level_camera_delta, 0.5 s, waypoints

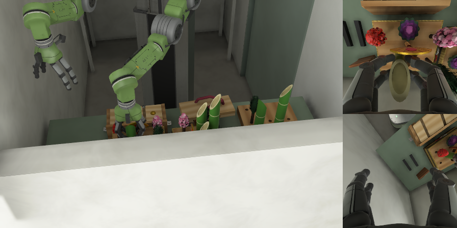R -444 884 1093, 0 100 0, 88 0 -48, 126, tips 18 -74 147, 18 74 147, -18 74 147, -18 -74 147. L -178 1050 967, 0 100 0, 100 0 8, 19, tips 19 17 146, 18 -18 146, -18 -18 146, -18 17 146. Base. Camera 1188, -2 70 71, 100 3 0

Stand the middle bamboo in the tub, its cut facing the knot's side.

R500500501 L500500501500500500513t500507501i500493501m500494501r500507501 B500500500
